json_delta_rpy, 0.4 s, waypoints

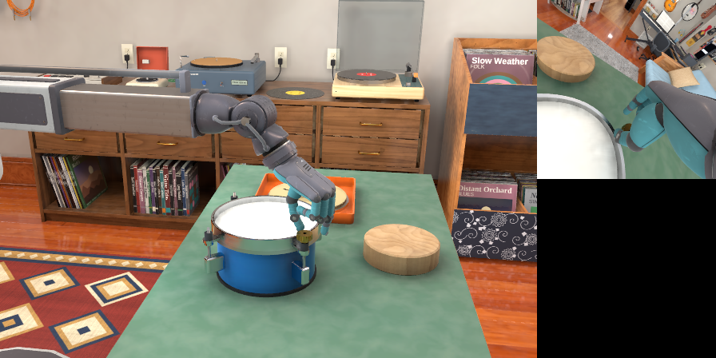R 767 -443 145, -1 1 -100, 81 -59 -1, 14, tips 15 24 122, 15 70 123, 6 36 86, -9 31 78, -19 32 70. Base. Camera 449 -1343 592, 24 91 -35, 97 -25 0

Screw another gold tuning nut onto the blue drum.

{"arm": {"position": {"x": -34.7, "y": -10.6, "z": -0.4}, "rotation": {"roll": 0.0, "pitch": -0.1, "yaw": 0.0}, "grip": 0.13, "thumb": {"thumb_x": 1.0, "thumb_y": 2.0, "thumb_z": 0.0}, "index": {"index_x": 0.2, "index_y": -0.6, "index_z": 0.5}, "middle": {"middle_x": 0.0, "middle_y": 0.0, "middle_z": -0.8}, "ring": {"ring_x": -0.1, "ring_y": -0.2, "ring_z": -0.7}, "little": {"little_x": 0.9, "little_y": -0.3, "little_z": 0.3}}, "base": {"forward": 0.2, "left": -0.2, "turn_left": 0.0}}
